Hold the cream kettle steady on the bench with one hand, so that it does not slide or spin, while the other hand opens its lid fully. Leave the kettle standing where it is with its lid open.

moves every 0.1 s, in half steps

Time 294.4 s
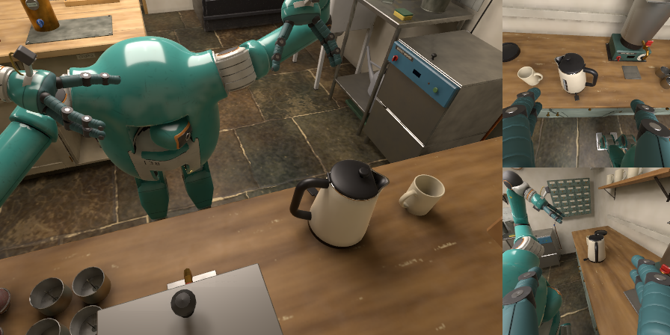C547 R434587369595528510510503401126t500425646i512574647m488574647e357636332 L535589413516573433403498474126t500575645i512426647m488426647e554602494

Rt500501500i500499500m500499500 Lt500499500i500501500m500501500
R511500500t500509500i500491500m500491500 L504502499500496504500t500491500i500509500m500509500
R529498501499498503500t500512500i500488500m500488500 L510504494498490512500t500488500i500512500m500512500
R547498505499496503500t500511500i500489500m500489500 L519506488497484519500t500489500i500511500m500511500
R562500503499496503500t500508499i500490499m500490499 L526510485494480524500t500491500i500511500m500511500
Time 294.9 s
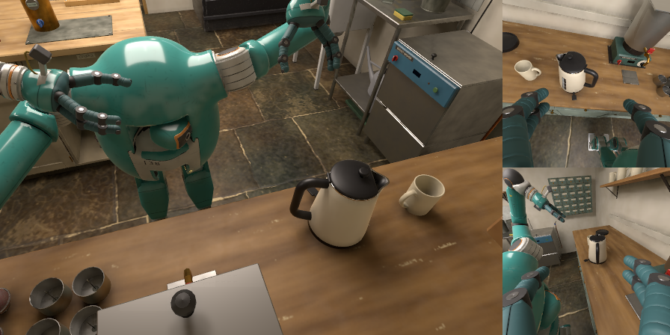C547 R442587369595530512512503401107t500437646i512561647m488561647e361633330 L538590411514573433407487466107t500563646i512438647m488438647e553602496

R568506503500496504500t500507500i500489500m500489500 L527510482495478526500t500493500i500511500m500511500
R567508501498496505500t500506500i500489500m500489500 L527510482495478526500t500494500i500511500m500511500e498506505
R566512497497496503500t500506500i500488500m500488500 L527510482495476526500t500494500i500511500m500511500e507510495
R566518497499496503500t500507500i500489500m500489500 L527510482495476526500t500494500i500511500m500511500e505508496
R565524495499496503500t500508500i500489500m500489500 L526512483495478526500t500493500i500511500m500511500e497506503
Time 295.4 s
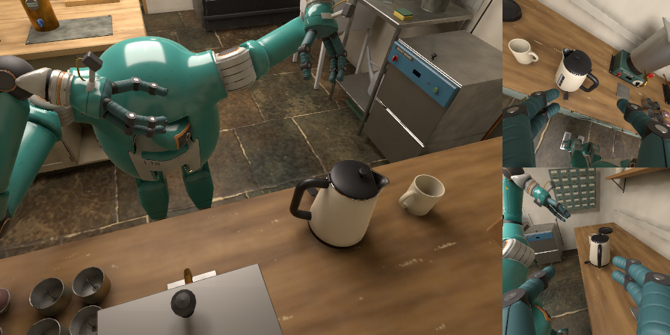C547 R461591369593534516516502401081t500447646i512545647m488545647e373631327 L545593406510573433423463448082t500553646i512455647m488455647e552604496

R562526492499496503500t500508500i500489500m500489500 L526510483493476526500t500492500i500511500m500511500e493502509
R559532491500496504500t500508500i500495500m500495500 L526510483493476526500t500491500i500505500m500505500
R556536490498496505500t500509500i500495500m500495500 L525512481495476526500t500491500i500505500m500505500
R555540487497496503500t500509500 L525514481495476526500t500491500
R550542486499496503500t500505500 L525512481495478526500t500501500i500501500m500501500
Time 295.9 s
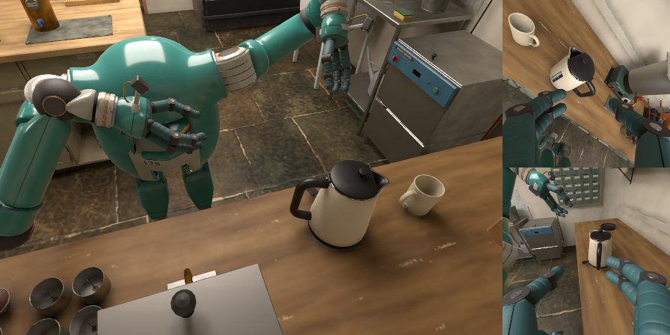C547 R477601366591538519520501402059t500459646i512536647m488536647e383635328 L552596401507572431448443436060t500541646i512463647m488463647e551603498

R549546487500496504500t500507499i500492499m500492499 L526510483495478526500t500493499i500508499m500508499
R546546486498496505500t500504500i500499500m500499500 L525510481495476526500t500496500i500501500m500501500
R545548484497496503500t500509499i500494499m500494499e522534511 L523514482493476526500t500489498i500507499m500507499
R541552484499496503500t500501500i500503500m500503500 L522514480493478526500t500499500i500497500m500497500
R538554482500496504500 L522512480495478526500
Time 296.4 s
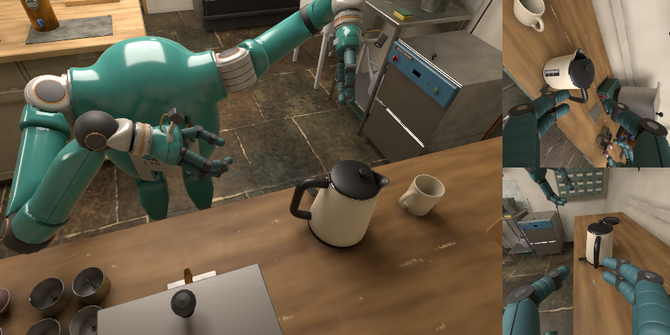C547 R490615362588542522524501403049t500466645i512532646m488532646e389644331 L559599396504570429480431431050t500535645i512467646m488467646e550602499

R538554482500496504500 L522512480495476526500
R537554485497496503500 L522514480495476526500t500501500e503498497
R537556485497494503500 L522516480495476526500e505500496
R536558483500496504500 L520516479495478526500
R535556486500496504500 L519516477495478526500
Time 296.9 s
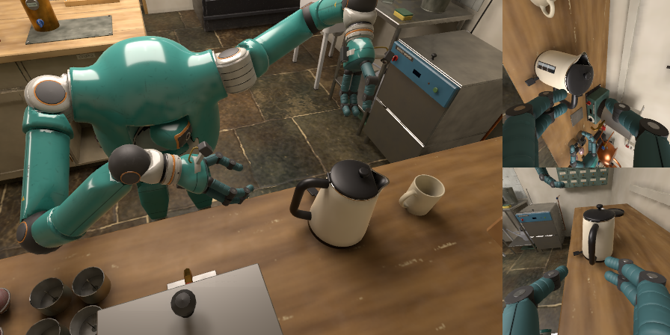C547 R500631358585546526529501404053t500465645i512535646m488535646e392651334 L565604390502568427513427433055t500537645i512464646m488464646e550600498

R534556488497496503500 L517516478495476526500
R537556490497496503500 L514518477493476526500
R536552494500496504500 L513518478494478524500
R534542499500496504500 L510514481496482521500
R529530501 L505512485496486517500
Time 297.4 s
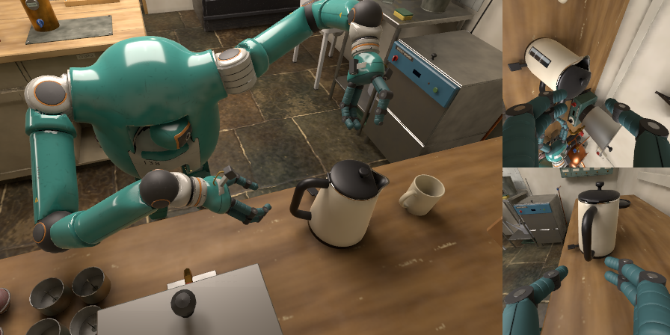C547 R510644356582549528533500405053t500465645i512535646m488535646e397655337 L568608384502565424542430442055t500537645i512464646m488464646e551598497

R521520504498500501500 L500510489498490512500
R512512504 L500506494499494507500
hold
hold
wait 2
R510504503t500504500i500496500m500496500 L503500490512504502500
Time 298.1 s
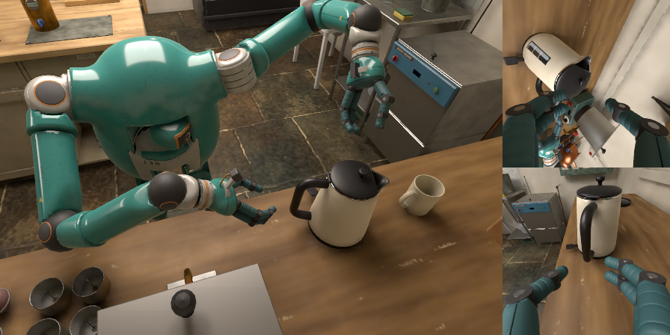C547 R512646356582550528532500405053t500465645i512535646m488535646e399655338 L568609383502564423548432444055t500537645i512464646m488464646e551597497

R520510507t500507499i500495499m500495499 L506500478524506506500
R525514507t500503500i500497500m500497500 L511502470529508508500
R526516507t500508498i500494499m500494499 L513502467531508507500
R527516508t500517496i500487498m500487498 L509504468532508509500
R525514509t500499501i500500501m500500501e524508512 L509506468532508509500
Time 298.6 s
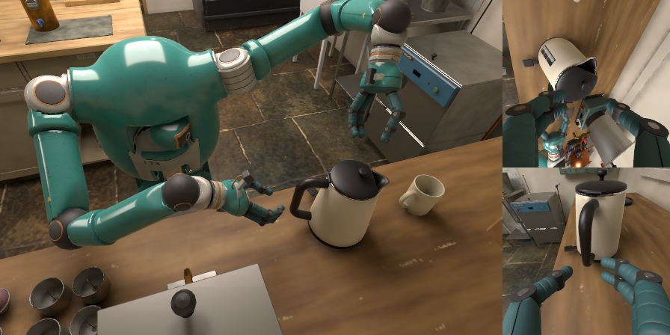C547 R519650358582550528532500405035t500475644i512527645m488527645e404656340 L570610376492582443547453425055t500537645i512464646m488464646e562591477

R525514509 L509506468531508507500
R527516508 L509508468531508507500
R525514509500498500500i500503500m500503500 L507510469532510509500
R525516507t500498500 L505512470532510509500
R525516509 L506516472531508507500
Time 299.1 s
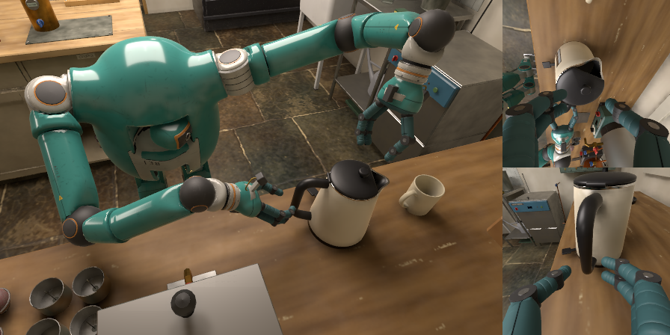C547 R526654361582550529533500406044t500469646i512530647m488530647e410657343 L572613368480594472542482411055t500537645i512464646m488464646e569591451

R525516509 L503518475531508507500
R523514508 L499520481528508506500e497498428
R520510507 L498520486524506506500
R515508505 L497516493519506505500
R510506504 L497512497514504503500
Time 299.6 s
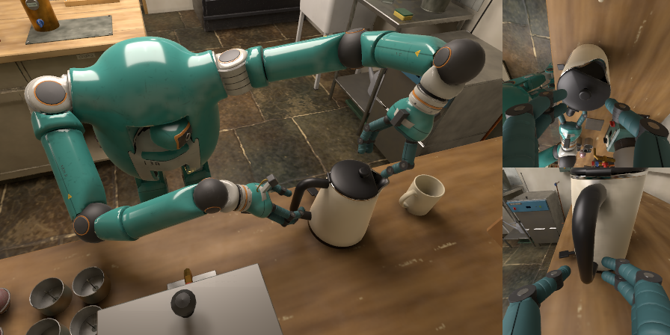C547 R532658363582550529533500406045t500469646i512530646m488530646e414657345 L572618364473596497536507407055t500537645i512464646m488464646e568591432

R505504502 L500508500
hold
L500500500500500500500
R500500500
Rt500504500i500496500m500496500 L497502499t500496500i500504500m500504500
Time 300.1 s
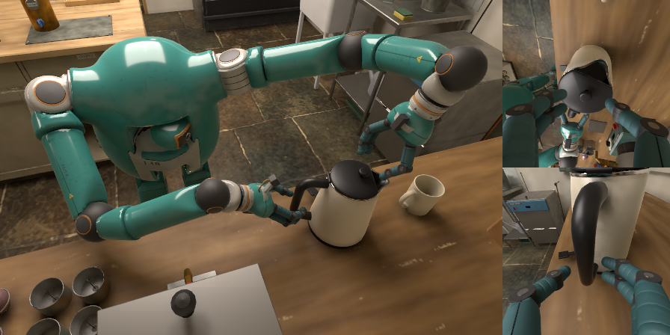C547 R533658363582550529533500406045t500469646i512530646m488530646e415657346 L572619364472596500535510407055t500537645i512464646m488464646e568591430

Rt500505500i500495500m500495500 L493512499t500495500i500505500m500505500
R499500503t500505500 L490524497t500495500
Rt500505500i500495500m500495500 L490528496t500495500i500505500m500505500
Rt500505500i500495500m500495500 L490526497t500495500i500505500m500505500
Rt500505500 L493520499t500495500i500505500m500505500
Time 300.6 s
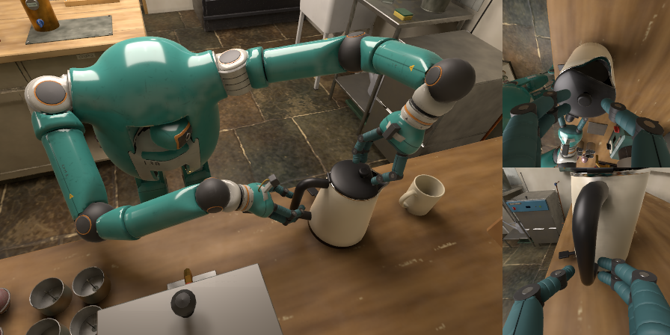C547 R532658363582550529533500406031t500475646i512524646m488524646e415658346 L569625363473596500535510407042t500530645i512471647m488471647e569593432

Rt500505500i500495500m500495500 L496516500t500495500i500505500m500505500
Rt500505500i500495500m500495500 L496512500t500495500i500505500m500505500
Rt500505500 L498508501t500495500i500505500m500505500
Rt500505500i500495500m500495500 Lt500495500i500505500m500505500
Rt500501500i500501500m500495500 Lt500495500i500505500m500505500
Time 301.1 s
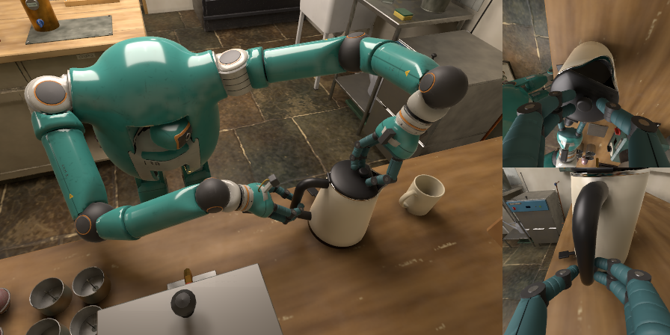C547 R532658363582550529533500406020t500482646i512519647m488518647e415657346 L568628363473596500535510407028t500523645i512478646m488478646e569593433

Rt500502499i500499500m500499500 Lt500495500i500505500m500505500
Rt500513495i500491497m500492497 Lt500495500i500505500m500505500
Rt500524488i500482493m500484493 Lt500495500i500505500m500505500
Rt500530483i500476489m500477489 Lt500495500i500505500m500505500
Rt500529484 Lt500501500i500505500m500499500
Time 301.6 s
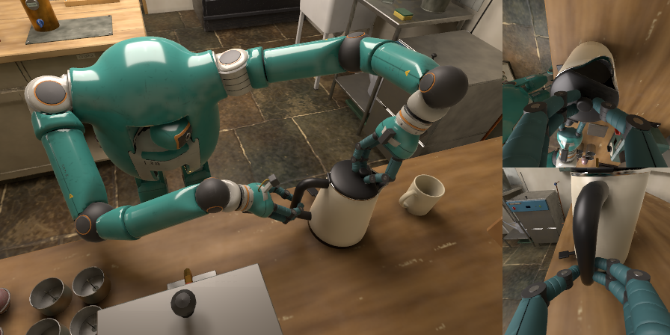C547 R532658363582550529533500406016t500484645i512518646m488516646e415658346 L568628363472596500535510407016t500517646i512484647m488483647e569593433

Lt500501500i500505500m500499500
Lt500493498i500504499m500506498
Lt500481492i500512494m500515494
Lt500473486i500519491m500522491
Lt500479490i500515493m500518493
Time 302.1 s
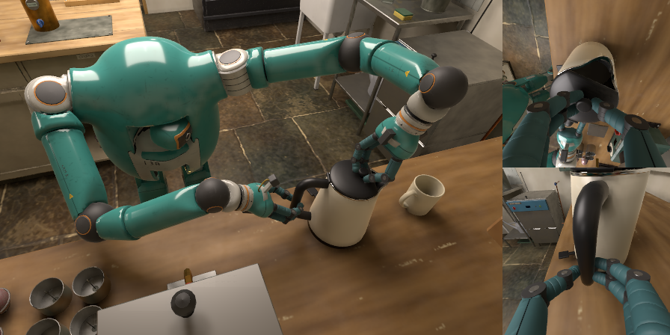C547 R532658363582550529533500406015t500484645i512518646m488516646e415658346 L568628363473596500535510407010t500514645i512488646m488484646e569593433

Lm500519493
Lt500481491i500513495
hold
hold
L500494500500500496500
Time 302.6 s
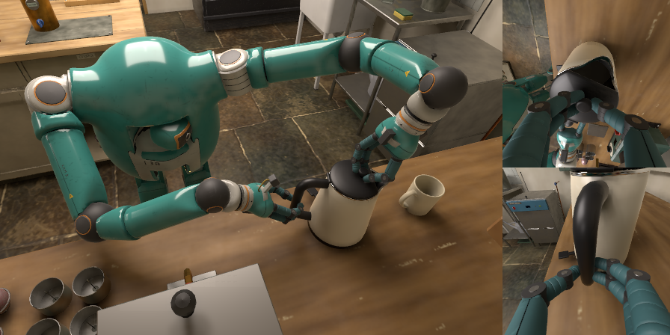C547 R532658363582550529533500406015t500484645i512518646m488516646e415657345 L568628363472596500535510407010t500514645i512489646m488484647e569593433

L500490500501500491500
L500488500499500492500t500479490i500513494m500520492
L500484500499500492500t500476487i500516492m500522490
R498502501 L502490499501500491500t500474485i500518491m500525488
L502494499501500493500t500473485m500526488
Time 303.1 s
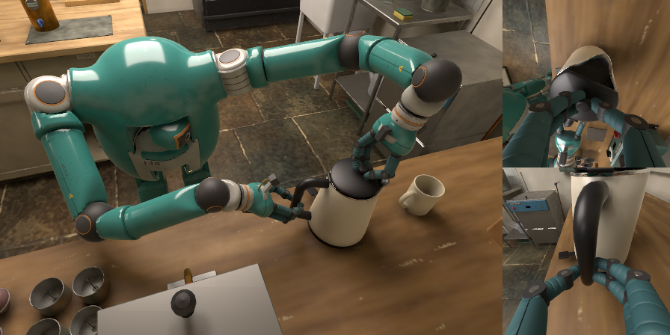C547 R532658363582550529533500406015t500484645i512518646m488516646e415657346 L568625363480598500536507407008t500512644i512491645m488483647e569592433

L504496500500500496500m500528487
hold
L507498501
hold
L504498500t500476487i500515493m500525489
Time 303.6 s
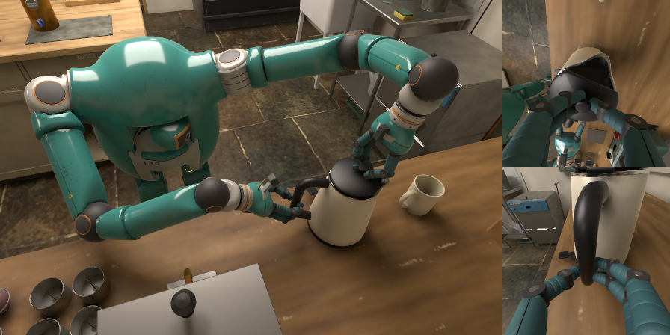C547 R532658364582550529533500406015t500484645i512518646m488516646e415658346 L568625363482598500536507407008t500512644i512491645m488483647e569592433

L498490501500500496500t500482491i500510496m500520492
L489482500501500491500t500485493i500507497m500518493
L480474499501500493500t500488495i500505498m500516494
L474468500501502497500t500490496i500503499m500515494
L469468497t500491496m500514494
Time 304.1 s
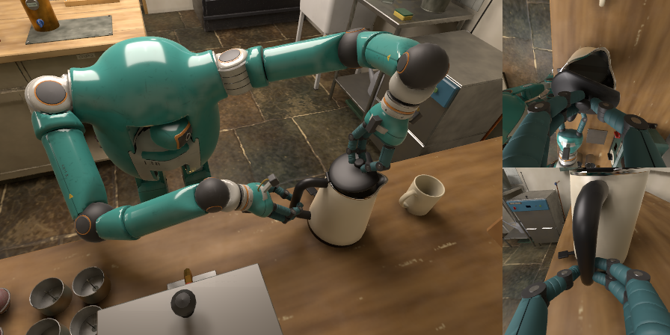C547 R532659364582550529533500406015t500484645i512517646m488516646e414658345 L565620363488599500536505407010t500513645i512490645m488482648e568590432

L466472496502502499500t500491497i500503500m500513495
L467478498503502490500t500491497i500502500
L467484498501502482500t500491497i500501501m500514495
L466492496500500474500m500511496
L466496496500500468500i500503499m500507498e490478491
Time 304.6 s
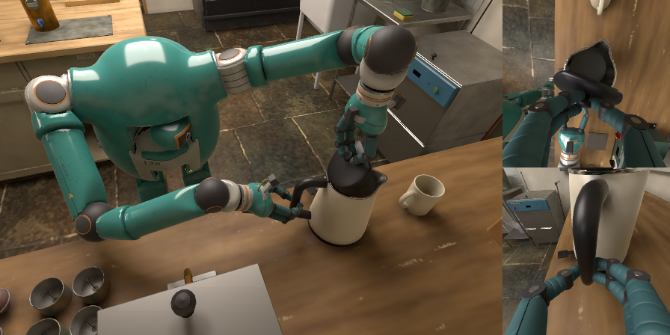C547 R532659364582550529533500406015t500484645i512517646m488516646e414658346 L556614363505600501536499407009t500515646i512490645m488486646e567588430

L469498497501502465500t500491496e487472490
L469502497501502465500e489478489
L469506497501500465500e487478484
R499500498 L469508497502500467500e484474481
L473510498501500470500e483472483
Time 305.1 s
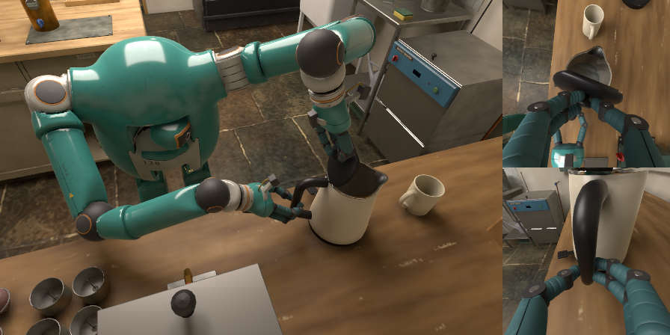C547 R533659364582550529533500406015t500484645i512518646m488516646e415658346 L549612363538593501533488407009t500514645i512490644m488486646e563580426

L478512498500500474500e484474487
L482512499500502478500e484478487
L488512496500502485500e490486491
Le495496493
hold
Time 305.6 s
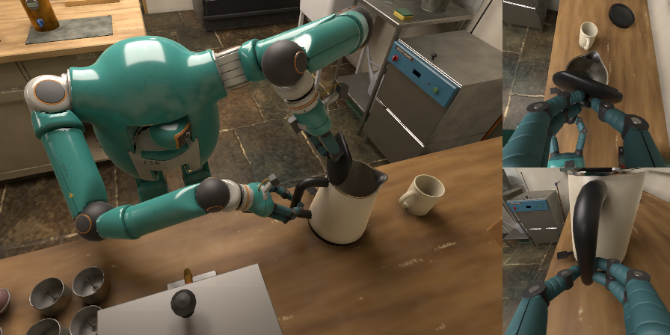C547 R532659364582550529534500406015t500484645i512518646m488516646e415657346 L545612363551586501531482407010t500514645i512490644m488486646e559575423

L501510497
L501510497500502500500
hold
hold
Rt500527486i500476490m500477490 L499506496501500504500t500492497i500503500m500506498
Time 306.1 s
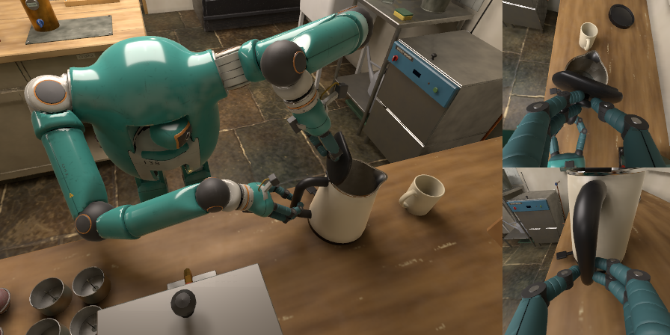C547 R532659364582550529534500406015t500484645i512518646m488516646e415657346 L545612364552586501531482407010t500514645i512489644m488486646e559575423

L496502500t500495498i500500501m500503499
L493502499500502504500t500502500i500494502m500497500e497490508
R500500496500502500500 L491502499499502507500t500507500i500490502m500493500e494488507
L487500499499502509500t500508500i500489502m500493500e498494505
L485500500500500511500t500507500i500490502e497494503
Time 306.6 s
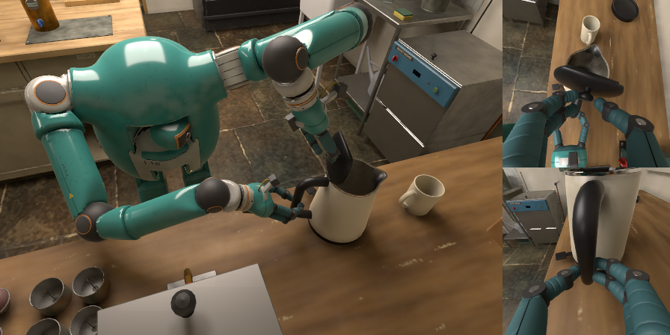C547 R533658364582550529533500406015t500484645i512518647m488516646e415658346 L543612363546589500531484406024t500521646i512480646m488480646e558573424

L491500499500500506500t500503500i500494501e497492503
Li500499500
Lt500499500
hold
Rt500521491i500481492m500483493 L497498499t500504500i500496500m500496500
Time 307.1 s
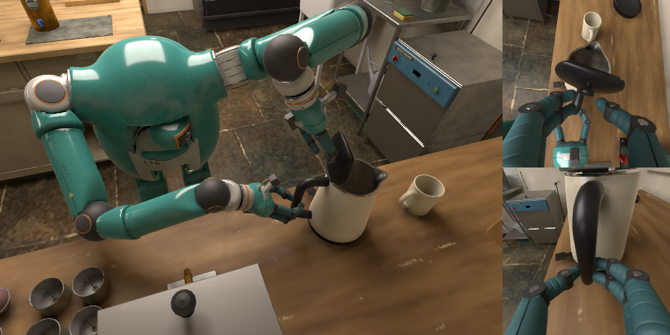C547 R533658364582550529533500406015t500484645i512518647m488516646e415657346 L542612364545589501532485406027t500522646i512478647m488478647e558572424

Rt500507497i500493498m500494498 L491484499501500504500t500513500i500488500m500487500e494490502
R495500498t500499500i500501500m500501500 L486470502501500508500t500516500i500485500m500485500e487478505
R483492494t500498500i500502500m500502500 L476456505500500511500e485476506
R468480491t500497500i500503500m500503500 L468442513499500513500m500493500e485476506
R452468489t500496500i500504500m500505500 L459436527500500515500m500497500e485472517
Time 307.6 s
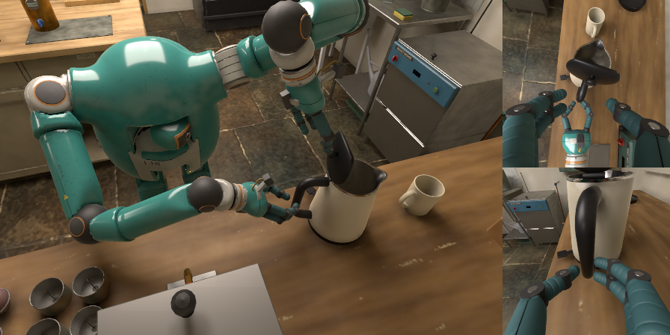C547 R528655362582550528533500406021t500481645i512520647m488518646e412657344 L535601366536593501533488406058t500538646i512463647m488463647e555567425

R442458489t500488500i500511499m500512500 L454434542500500517500e480462532
R431450493t500480500i500518499m500520500 L457446549500500517500e483466539
R423440496t500480500i500518499m500519500 L466462548500500515500e490478541
R431440500t500486500m500514500 L475478540501498513500e494486533
R444448505i500506500 L483488528502498510500e496492523
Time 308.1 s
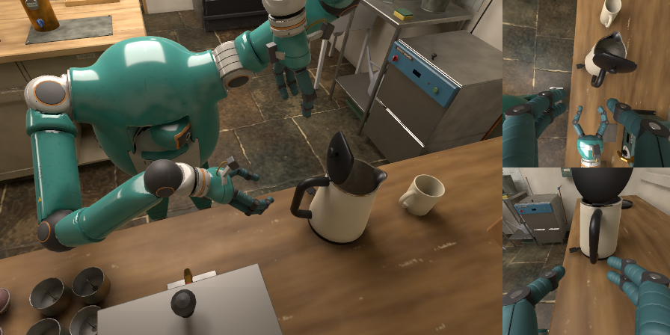C547 R509640361582550528533500405063t500459645i512540646m488539646e399654337 L526589378523597501535493407059t500539646i512463647m488463647e552560435

R458458508 L491494516
R471472509 L498498505
R487486505
hold
hold
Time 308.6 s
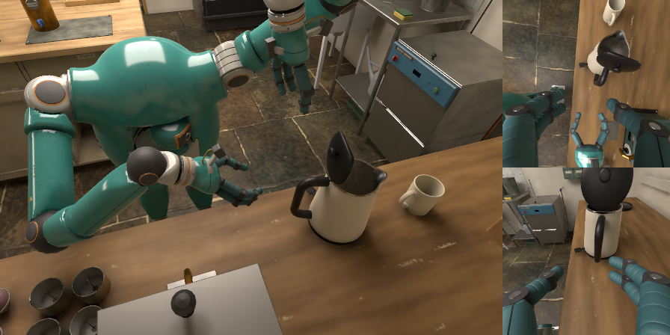C547 R503635362582550528533500406066t500458645i512541647m488541646e396651335 L525589379522598501535493407059t500539646i512463647m488463647e552559437

hold
hold
hold
hold
hold
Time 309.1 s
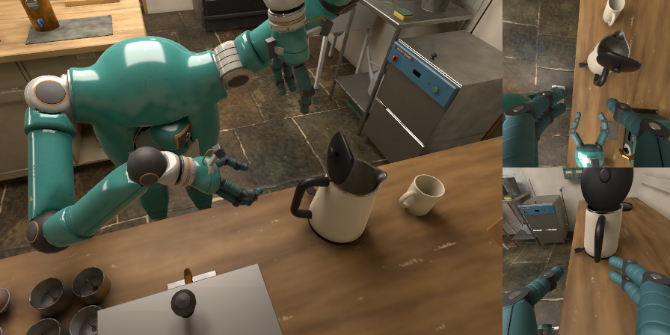C547 R504635362582550528533500406066t500458645i512541647m488541646e396651335 L525589379522598501535493407059t500539646i512463647m488463647e552559437

hold
hold
hold
hold
hold
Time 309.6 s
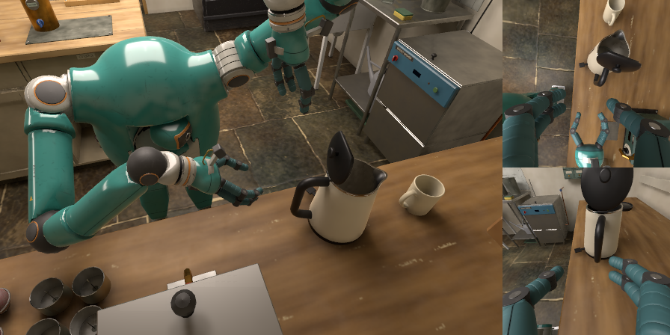C547 R504635362582550528533500406066t500458645i512541647m488541646e396651335 L525589379522598501535493407059t500539646i512463647m488463647e552559437

done
